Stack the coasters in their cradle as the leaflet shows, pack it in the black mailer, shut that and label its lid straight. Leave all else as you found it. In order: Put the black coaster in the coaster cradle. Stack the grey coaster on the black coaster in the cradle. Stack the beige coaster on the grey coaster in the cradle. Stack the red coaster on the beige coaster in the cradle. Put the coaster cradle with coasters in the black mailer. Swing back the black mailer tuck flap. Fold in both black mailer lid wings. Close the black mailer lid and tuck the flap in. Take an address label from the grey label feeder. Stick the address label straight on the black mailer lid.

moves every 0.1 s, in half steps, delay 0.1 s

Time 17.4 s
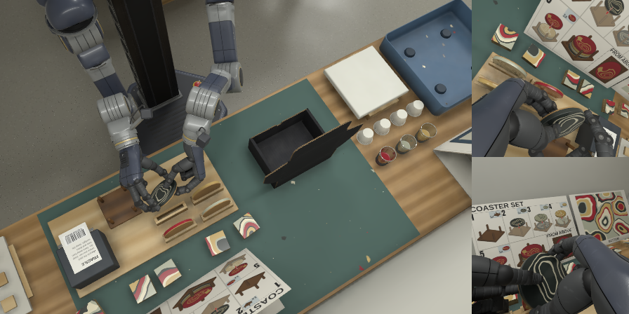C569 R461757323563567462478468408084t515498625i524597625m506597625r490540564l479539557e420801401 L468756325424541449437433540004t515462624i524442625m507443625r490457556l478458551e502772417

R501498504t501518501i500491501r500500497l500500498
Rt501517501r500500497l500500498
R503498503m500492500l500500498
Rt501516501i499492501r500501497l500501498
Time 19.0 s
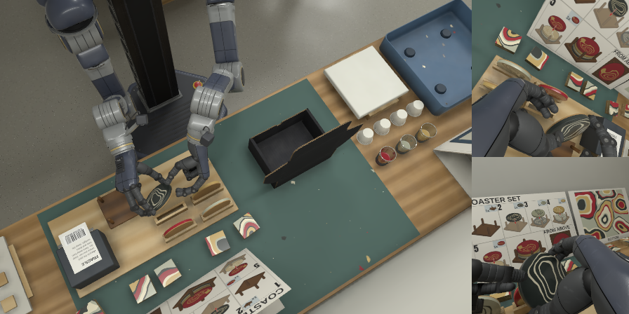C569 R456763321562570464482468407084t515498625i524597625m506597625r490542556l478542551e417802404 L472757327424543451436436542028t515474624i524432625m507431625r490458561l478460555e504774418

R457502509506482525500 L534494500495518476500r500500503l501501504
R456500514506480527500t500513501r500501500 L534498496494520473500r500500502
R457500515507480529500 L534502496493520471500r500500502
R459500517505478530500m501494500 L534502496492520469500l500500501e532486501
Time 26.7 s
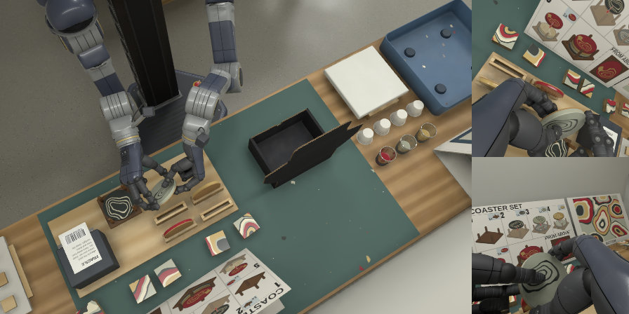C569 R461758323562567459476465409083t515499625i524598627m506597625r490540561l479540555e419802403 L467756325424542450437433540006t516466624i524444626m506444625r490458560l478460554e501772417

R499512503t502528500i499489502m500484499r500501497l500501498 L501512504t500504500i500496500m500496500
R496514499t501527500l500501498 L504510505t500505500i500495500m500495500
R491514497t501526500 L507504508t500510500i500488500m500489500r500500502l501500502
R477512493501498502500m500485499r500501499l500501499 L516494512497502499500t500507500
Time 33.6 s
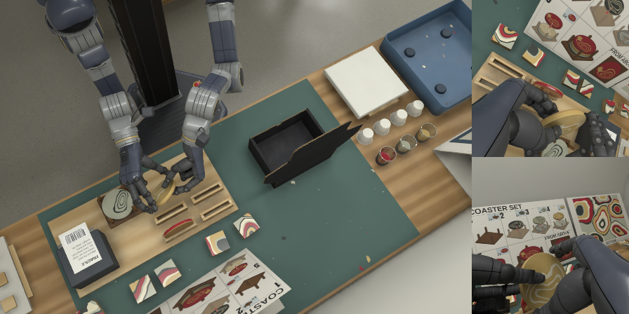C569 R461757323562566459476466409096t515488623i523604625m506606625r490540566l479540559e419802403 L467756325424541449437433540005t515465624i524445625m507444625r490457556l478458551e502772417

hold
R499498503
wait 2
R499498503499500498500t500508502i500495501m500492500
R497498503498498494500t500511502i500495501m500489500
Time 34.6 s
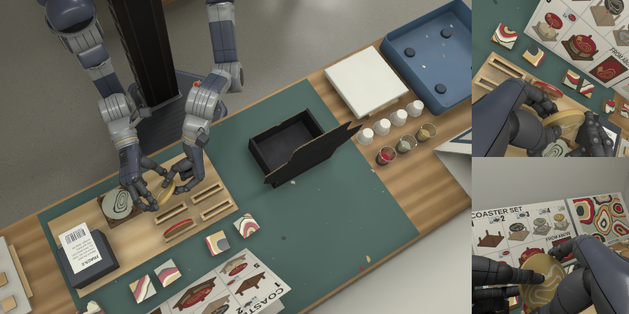C569 R461757323565563458475465410088t515495624i524599626m506597625r490540566l479540559e417802405 L467756325424541449437433540005t515465624i524445625m506444625r490457556l478458551e502772417

Rt501537500i499486502m500483499
Ri499487502r500500497
Ri499486502m500482499r500500497l501501498 Lt501494498i499504499
R501500502l501501498 L501502504t500498500i500501500m500501500
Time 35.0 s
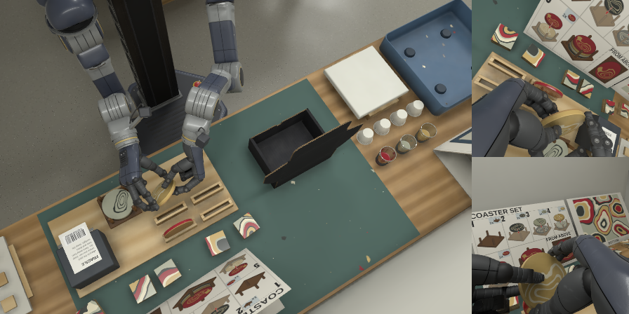C569 R461757323565563458475465410083t515499625i524598627m506597625r490540563l479540556e417803405 L467756325424541449437433540005t515464624i524445625m506444625r490457556l478458551e502772417

R501504502r500500497l501501498 L501504504t500501500i500499500m500499500
R501508502r500500497l500500498 L501510504t500502500i500498500m500498500
R499512503 L501512504t500503500i500496500m500496500
R496514499r500501497l500500498 L504510505t500504500i500495500m500495500
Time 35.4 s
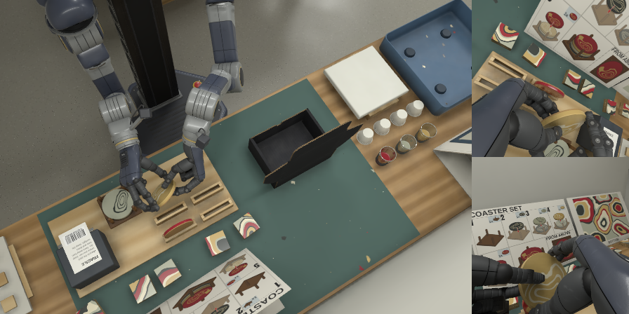C569 R461759323565563458475465410083t515499625i524598627m506597625r490540559l479541554e417803406 L467758325424541449437433540009t515467625i524443625m506442625r490457556l478458551e502773417

R488514495 L506504506t500510500i500489500m500489500r500502503l501502502
R474512491501496504500 L513494509499502498500t500508500r500501503l501503503
R464510490502494508500r500501499l500501499 L518486509498506494500r500502507l500502505
R459504496503490516500 L516486499498510486500
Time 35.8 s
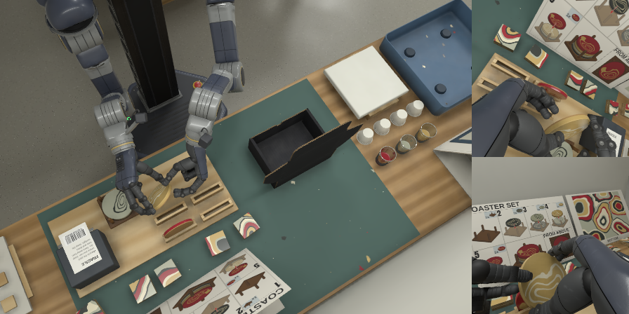C569 R457762321565564459478465409083t515499625i524598627m506597625r490541557l479541552e414804408 L470758326424542450437434541028t515475625i524432625m506432625r490458559l479461554e503774418

R458502505505484524500 L509492489495516478500i500499500r500500504l501500503
R457500511507480529500r499501499 L507496481494520473500r500500502l501500502
R459502515508478531500 L504500478493520471500r500500502
R459502517508478531500 L503500476491520471500l500500502
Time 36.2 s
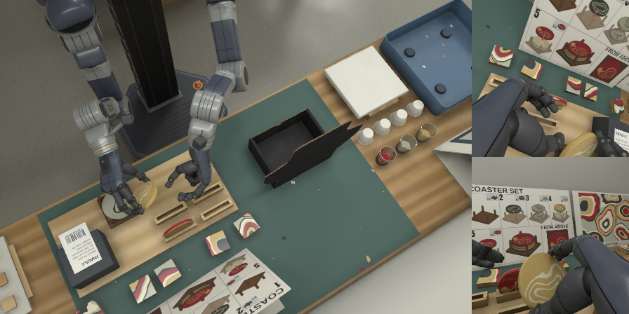C569 R447764322556577470496467406083t515499625i524598627m506597625r490542556l478542551e414802401 L472757323427553458432447551030t515476625i524431625m506431625r490459564l479461557e505770416

R461502516508480531500 L501502477491520471500
R464506511507480529500e486482454 L501506477493522471500r500500501
R466514506507478529500 L501510477493522471500
R469524501508478531500 L501516477493520471500
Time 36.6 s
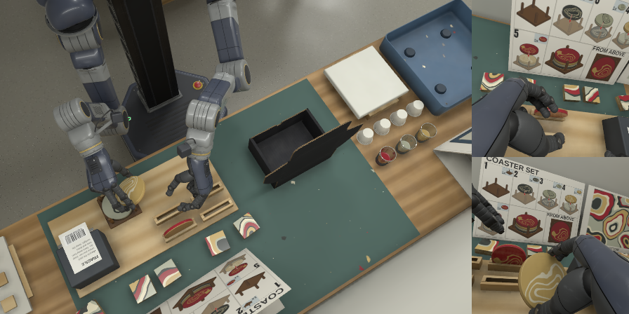C569 R438766325541590483518474405083t515499625i524598627m506597625r490542556l478542551e412798391 L472759318434567466432466565030t515476625i524431625m506431625r490459566l479461559e506764414

R474530496506480532500 L501522477493520471500
R475534495506480532500 L501524477491520471500
R475536495508480531500 L502524479491520471500
R475534495507480529500 L502526479493520471500
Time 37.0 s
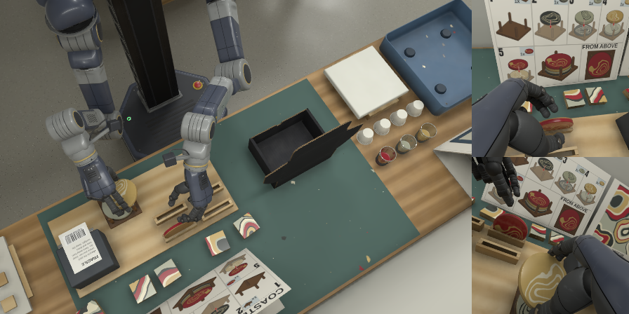C569 R431774325520598493538486409083t515499625i524598627m506597625r490542556l478542551e409796386 L473765312445578471438485577030t515476625i524431625m506431625r490459566l479461559e506762412

R477532494506482527500 L502524480494520473500
R482524497504486520500 L502518487494514481500
R489514499502490514500 L500510492496508489500
R496506501 L499504498498504494500
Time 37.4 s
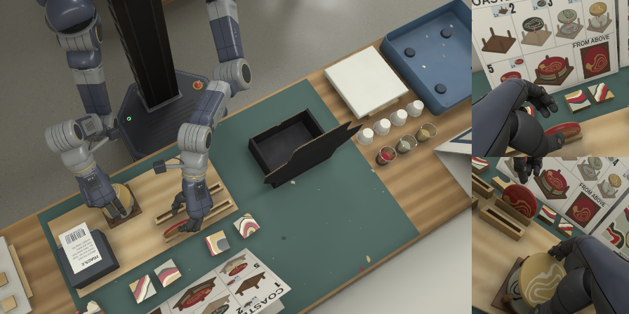C569 R426781323502600499551498414083t515499625i524598627m506597625r490542556l478542551e406795384 L473770308456586474447498585030t515476625i524431625m506431625r490459566l479461559e506760411

hold
hold
hold
R501504504 L501506504t500494500i500505500m500505500
R501512504498500501500 L501516504
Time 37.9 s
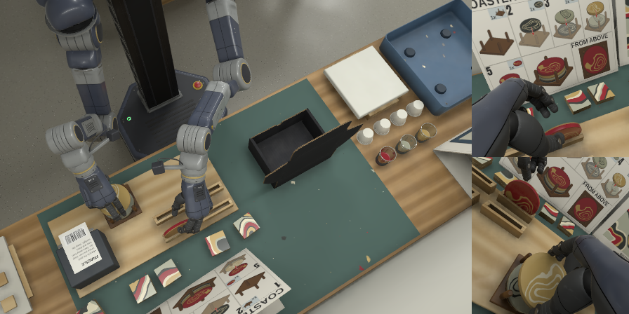C569 R425781323501600499552499414083t515499625i524598627m506597625r490542556l478542551e406795384 L473771307457587474448500585030t515476625i524431625m506431625r490459566l479461559e506760411

R503522503 L501528504t500494500i500505500m500505500
R503530503498500501500 L501540504t500495500i500505500m500505500
R501532504 L503544503t500495500i500505500m500505500
R501530502 L503540503t500495500i500505500m500505500e505516509
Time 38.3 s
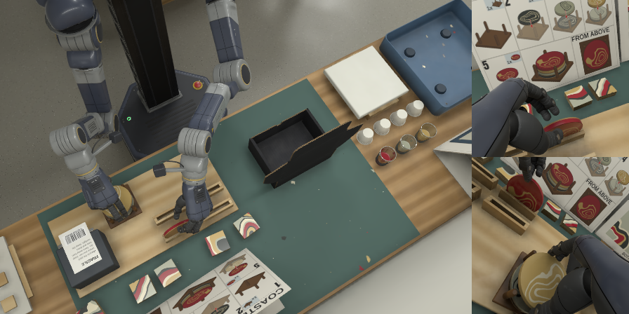C569 R426787323500600498552498414083t515499625i524598627m506597625r490542556l478542551e405798390 L473778307457587474448500585016t515469625i524438625m506438626r490459566l479461559e506765413

R501522502 L501530504t500495500i500505500m500506500e506510506
R501512502 L501520502t500495499i499502500m500503499
R499504503 Lt501488496i499506498m500506497r500500498l500499498
Lt501487495r500500497l501500497
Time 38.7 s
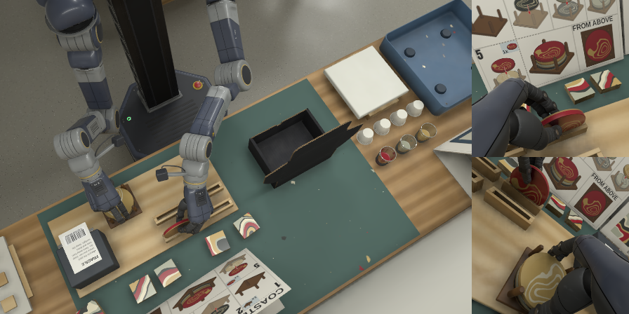C569 R426791323500600498552498414083t515499625i524598627m506597625r490542556l478542551e405800393 L474784307457587474448500585007t515464625i524442626m506442626r490459566l479461559e506766414

Li499506498m500506498l501499497
Lt501488496i499507498m500506498r500500497l501499498
Rt501525501i499489502m500486500 Lt501487496m499507497r500500497l501499498
Rt500508501i500496501m500495500 L499488504l500500498
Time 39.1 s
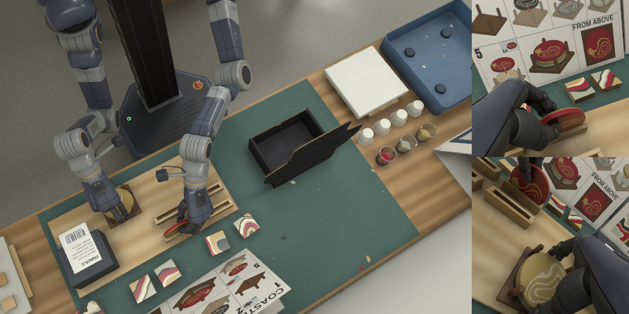C569 R426792323500600498552498414083t515499625i524598627m506597625r490542556l478542551e405800393 L474785307457587474448500585004t516462624i524443625m507443625r490459563l479460556e506766414

Rt500499500i500501500m500501500 L499474504t501487496r500500497l500500498
R501496504t500498500i500502500m500502500 L501454502499500503500t501489496i498505498m500506498l500500498
R501488504t500497500i500502499m500503500 L501438504500498506500t501490497m500505498r500499497l500499498
R503470503499502498500t500497499m500504500 L502430506504490513500t500491497i499504498l500499498
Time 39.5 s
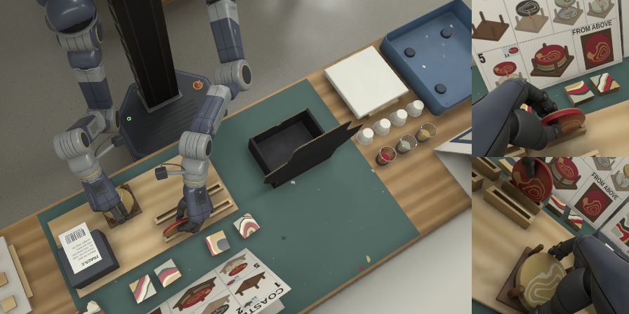C569 R426791324500600498552498414089t515496625i524600626m506599625r490542556l478542551e405799393 L474778307456586474448499585004t515463624i524443625m506443625r490459559l479460553e507763413

R503450503498506494500t500494499i500504499m500507500r500500503l501498502 L500430508506484519500t500492497m500504498r500499498
R508440504496510487500t500494498i500507498r500499504l501497503 L498446515506482525500l500499499
R512438505495514478500i500507498r500498507l501498506 L496466522507480529500r499499498
R512440505494518475500i500504499 L496480528507478529500t501489497i499505499m500505498
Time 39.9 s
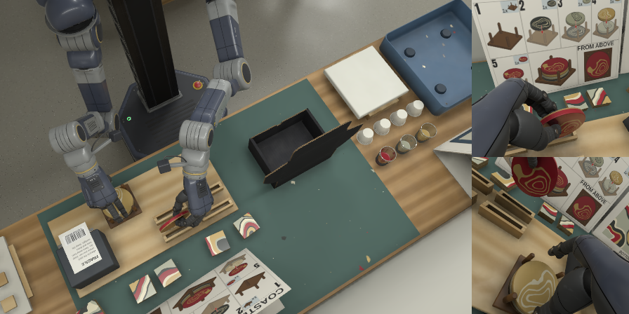C569 R427782324505600496548494412096t515490624i524601626m506605626r490542559l479540553e406797388 L473765309448581472440489579005t515463624i524443625m506443625r490458557l478459551e506759411

R513444507493520471500t500499500r500500504l500500503 L494486529507478529500t501488496i499506498r500499499
R514444506493522471500r500500502l500500502 L492488530507478529500t501487496m500506497
R514444506493522471500t500499500r500500502l500500502 L492488530507480529500t501488496
R517448507493520471500i500502499 L492488530507480529500t501489496i499505498
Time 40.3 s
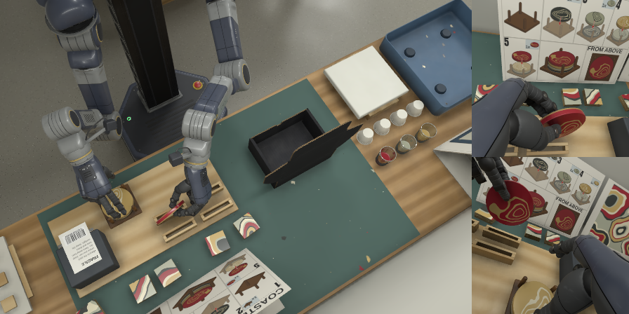C569 R430770324525596489531481407096t515488623i524604625m506606626r490541564l479539558e409795385 L471762314436569466432470567004t515463624i524443625m507443625r490457556l478458551e505763412

R521452508493520471500 L492488530508478531500m499505498
R530458510493520471500r500500501 L492488530508478531500t501490497
R541466512493520471500 L492488528507480529500e499518511
R550472514493522471500 L492488528506480527500
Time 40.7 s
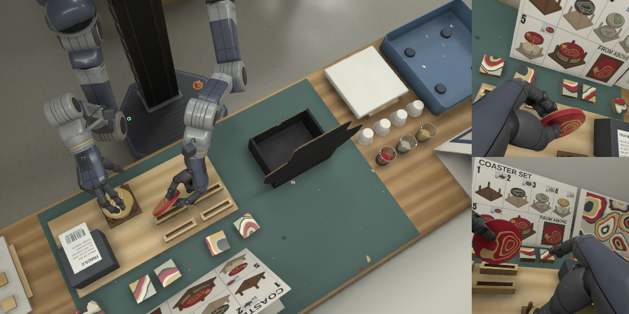C569 R436759325544587479511471405096t515488623i523602625m506606626r490540566l478539559e413795385 L469759320428555459432450553004t515463624i524443625m506443625r490457556l478458551e504767415

R552476513494522473500 L494490527506480527500
R552478513494520473500 L494490521505486522500
R552482513494518473500 L496494514504492511500
R550492506495516478500 L499496509502496506500
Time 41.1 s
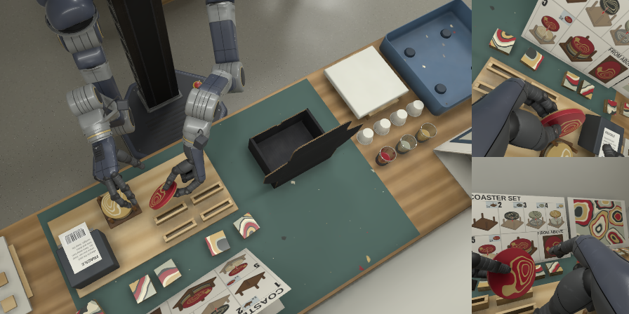C569 R448753326557575466489467406096t515488623i523602626m506606626r490540566l478539559e418798392 L468756325424543450436435541005t515463624i524443625m506443625r490457556l478458551e503771416

R546504498495512485500
R541518490
R533526486499502496500
R524524488499500498500
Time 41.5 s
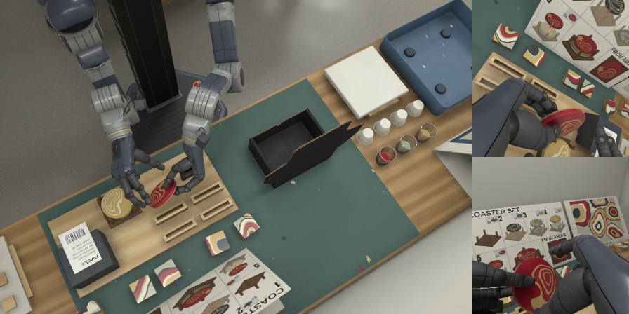C569 R458754325562567459477466409096t515488623i523602626m506606626r490540566l478539559e419801400 L467756325424541449437433539005t515463624i524443625m506443625r490457556l478458551e502771417

R515516493
R508506498
hold
hold
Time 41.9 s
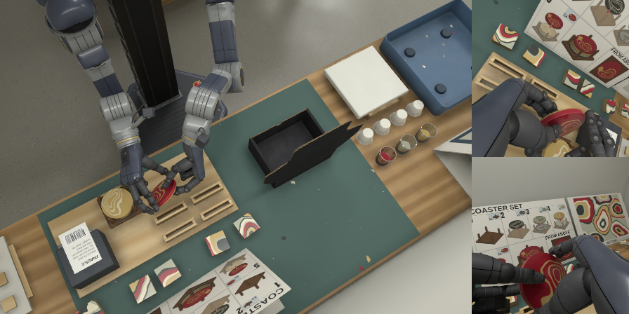C569 R462758323563566459476466409096t515488623i523602626m506606626r490540566l478539559e418802402 L467756325424542450437433539005t515463624i524443625m506443625r490457556l478458551e502771417

R499498503
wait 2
R499498503t500508501i500497500m500492500
R499498503499498498500t500511501i500497500m500489500
Rt500507501i500500499
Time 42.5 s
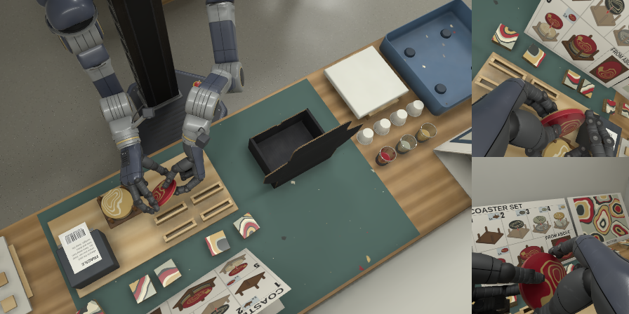C569 R462757323563566459477466409093t515492624i523599626m506602626r490540566l478539559e418802402 L467756325424542450437433539005t515463624i524443625m506443625r490457556l478458551e502771417

R499500503501498497500t500501500i501505499
Rt500513502i500499500m500496500r500500499l501500499
Rt500527502i500492502m500490500r500500497l501500497
Rt501536499i499487502m500484499
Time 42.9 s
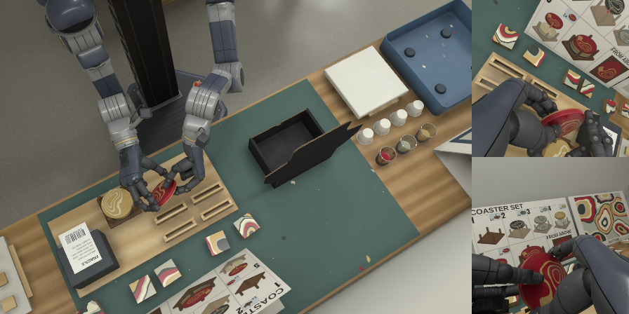C569 R461758323564565460477467409086t515497625i523599626m506597625r490540566l479539559e418802402 L467756325424542450437433539005t515463624i524443625m506443625r490457556l478458551e502771417

Rt501534499r500500497 Lt500490497i499504499
Ri499487502m500483499r500500497l501500498 Lt500492498i499503499m500503499
R499500503t501531499l501501498 L499502503t500497499i500501499m500501499
R499504503t501530499i499488502m500484499r500500497l500501498 L499504503t500501500i500499500m500499500
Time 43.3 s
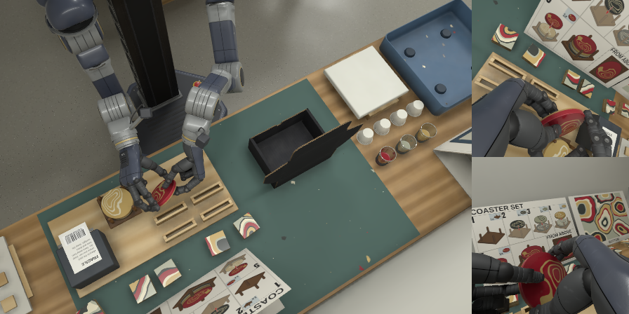C569 R461758323564565460477467409083t515500625i523598626m506597625r490540562l479539556e417802402 L467756325424541449437433540005t515463624i524443625m506443625r490457556l478458551e502771417

R501508502t501529499l500500498 L501508504t500502500i500498500m500498500
R501512502t501528499r500501497l500500498 L501512504t500503500i500497500m500497500
R496514499i499489502m500485499l500501498 L503512503t500504500i500496500m500496500
R488514495t501527500r500501498l500501498 L506506506t500512500i500488500m500488500r500500503l501502502
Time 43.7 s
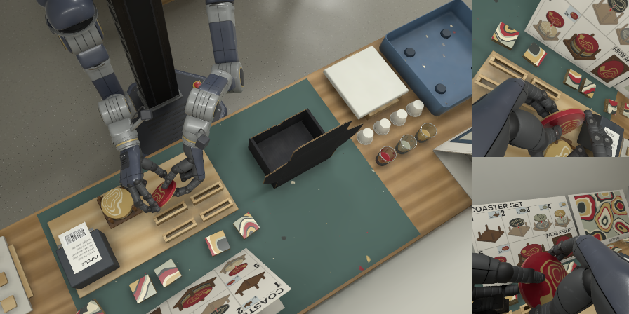C569 R461760323564565460477467409084t515499625i523598626m506597625r490541559l479540553e416803404 L467758325424542450437433539010t515466624i524440625m506440625r490457556l478458551e502773417

R476510491499498503500t501526500r500501498 L514496510497500499500t500519500i500481500m500481500r500501504l500501503
R464508490500494508500t501525500i500490502m500486500l500501499 L520488517499502496500t500519500i500481500m500481500r500502507l501502506
R457506497503490516500r500501499 L525486521500504487500r500501504l500501504
R458502505505484524500t501524500r500501499 L530488524500506479500r499499503
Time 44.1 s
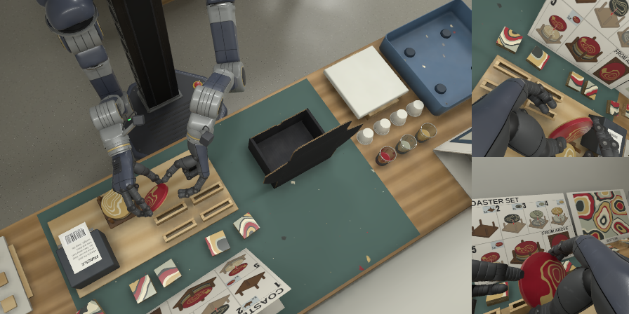C569 R455763321562569462481466408084t515499625i524599626m506597625r490542557l478541551e414803405 L471758328425543450436435540049t515485625i524421625m506421625r490459561l479460556e504774418

R458500513506480527500 L535494525498508473500r500500502l500500502
R459500515507480529500 L534498523499510469500t500501500r500500502
R459502517507480529500 L532500523498510467500
R459502515507478529500 L530498524498510465500r500501501l500500501
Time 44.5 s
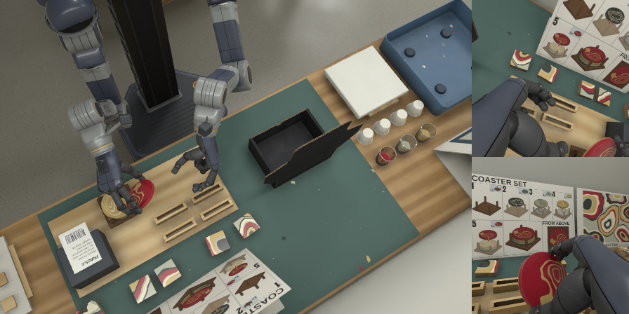C569 R445764323551582474502469405084t515499625i524599626m506597625r490542556l478542551e414801397 L478757332433558454426450546056t515488625i524418625m506418625r490459564l478461558e508773419

R462508512507478529500 L531500526498510467500r500501501
R466514506508478531500 L533500525498510467500r500501501
R471524501508480531500t500523501i499490502m500487500r499501500 L533502525500510466500r500500501l501500501e530496510
R472530496505480530500 L532500523498510467500r500500501e532496509
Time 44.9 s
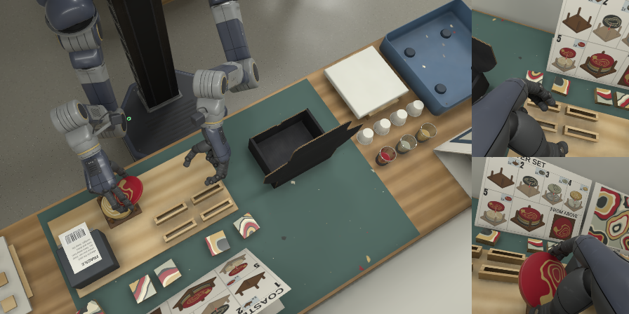C569 R436768325534593487524478406084t515499625i524599626m506597625r490542556l478542551e411797388 L486758338447573458420471552056t515489625i524418625m506418625r490460565l478461559e513773420

R474534496505480530500 L530500522498510467500
R475534495507480529500t501526500i499489502m500485499 L526500523499510471500
R475534495506480527500t501529499i499488502m500484499 L520500517499508477500
R475532495506480525500t501530499i499487502 L514502512500504485500
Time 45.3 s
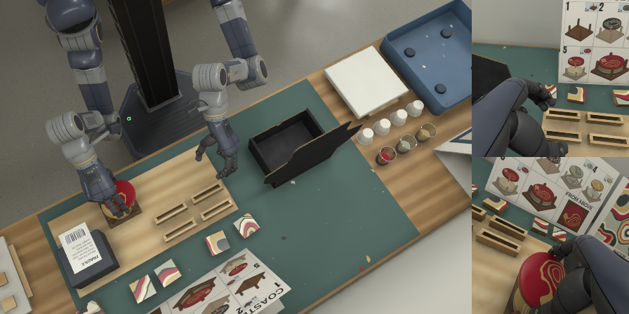C569 R430776324514599496542490410084t515499625i523599626m506597625r490543556l478542551e408795385 L493759342462583460419491558056t515489625i524418625m506418625r490460566l479461560e519772422

R482524497504486520500t501529499
R489514499502492514500i499488502 L501498504
R496506501t501527500 L501498502500500500500
R501500502499498503500
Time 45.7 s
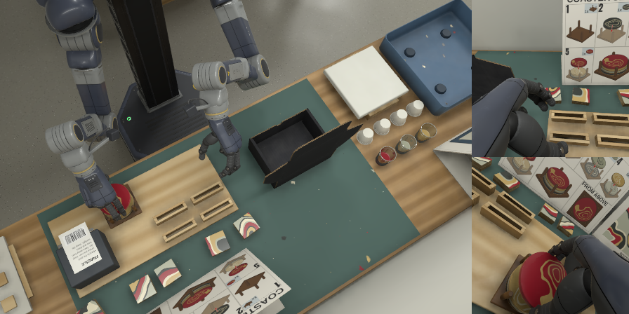C569 R425781324501600499551499414083t515500625i523598626m506597625r490543556l478542551e406795384 L494759343465585460420495559056t515489625i524418625m506418625r490460566l479461560e521772423

Rt500525500i500490502m500486500
R501498502500500500500
Rt500524500
R499504503
R501510504498500501500t501525500i499489502
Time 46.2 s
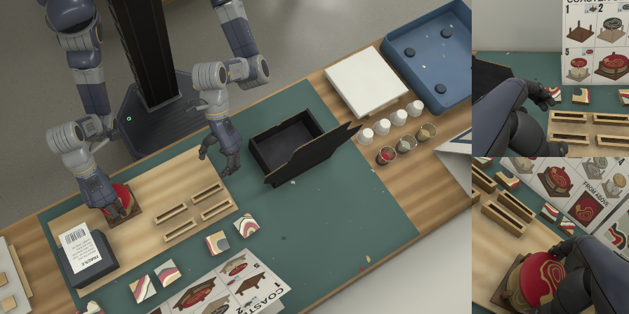C569 R425781323500600499552499415084t515499625i524599626m506597625r490543556l478542551e406795384 L494759343465585460420495559056t515489625i524418625m506418625r490460566l479461560e521772423

R501518504
R501524504498500501500
R499526504
R499524503
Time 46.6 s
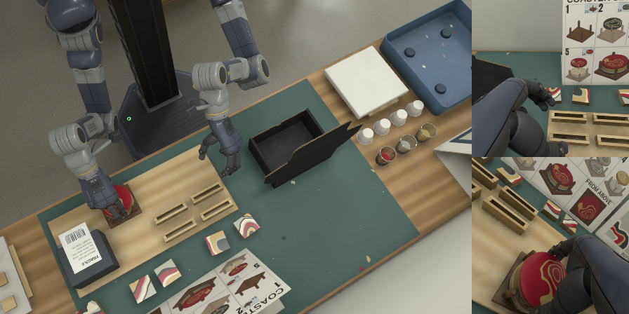C569 R426785324500600498552499415084t515499625i524599626m506597625r490543556l478542551e405797388 L494759343465585460420495559056t515489625i524418625m506418625r490460566l479461560e521772423

R501516502
R501508502
hold
R501500502
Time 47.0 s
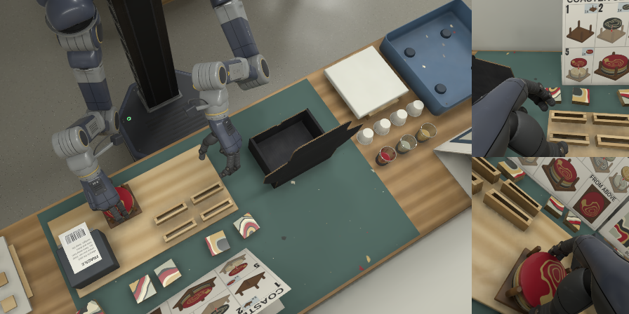C569 R425789324500600498552498415084t515500625i524599626m506597626r490543556l478542551e405799391 L494759343465585460420495559056t515489625i524418625m506418625r490460566l479461560e521772423

hold
hold
Rt500519501i499492502m500489500 L509496508499502496500
Rt500506501i500497501m500496500 L519494515500502492500
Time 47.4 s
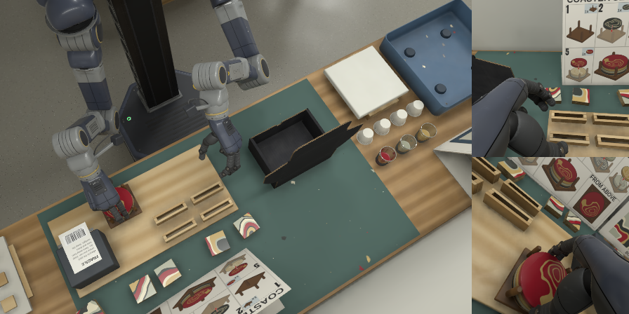C569 R425790324500600498552498415084t515499625i524599626m506597626r490543556l478542551e405799391 L495759343465585460420495560056t515489625i524418625m506418625r490460566l479461560e521772423

Rt500499500i500501500m500501500 L535490527498504488500
Rt500498500i500502499m500502500 L548484533499506484500
R499500504498500501500t500498500i500503499m500504500 L556482539500506479500
R499502504495500497500t500497500m500504500 L559482542499506477500
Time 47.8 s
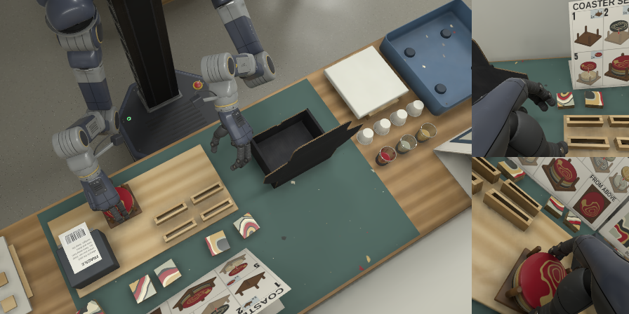C569 R426790324500600497552498415089t515496625i523600626m506600626r490543556l478542551e405799392 L505756349475589461422506563056t515489625i524418625m506418625r490460566l479461560e527773427

R499506504489500493500t500494499i500504499m500505500r500498503l501498502 L561482542499506477500e543498531
R497508505486500490500i500506498r500499503l501497503 L561482542499508477500
R497508505486500490500t500496499r500498507l500498505 L561480542499508477500
R497506503487500491500i500503499r500500504l500499504 L559482542499506477500
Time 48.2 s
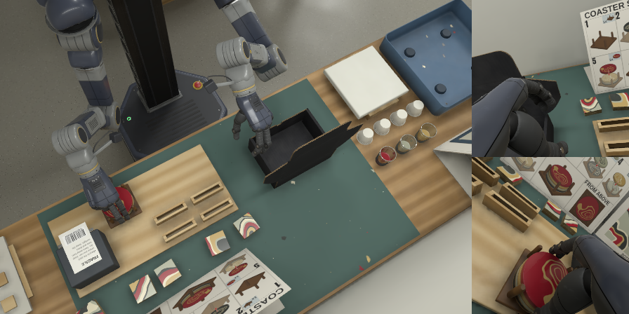C569 R425791324506599490552488415096t515491624i523604625m506604626r490542559l479539554e405802397 L518753357487591461427518566056t515489625i524418625m506418625r490460566l479461560e534773432

R499504503492500494500i500501500r500500504 L556484539498506480500
Ri500499500r500500502l501500502 L552486534499506482500
Ri500499500r500500502l501500502 L540488527500504485500
Rr500500502 L524492518499502490500
